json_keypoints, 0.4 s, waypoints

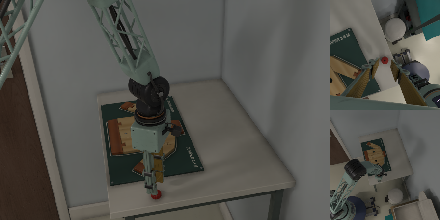R 566 259 63, 0 0 -100, -50 -87 0, 48. Base. Camera 441 -657 903, 15 83 -53, 98 -20 -3
{"arm": {"points": [566.2, 259.1, 183.1, 583.4, 288.4, 63.2, 549.4, 229.8, 63.1]}, "base": [0.0, 0.0, 0.000]}

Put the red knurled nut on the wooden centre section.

{"arm": {"points": [566.5, 258.7, 148.6, 583.7, 288.0, 28.6, 549.7, 229.3, 28.6]}, "base": [0.1, 0.0, 0.000]}
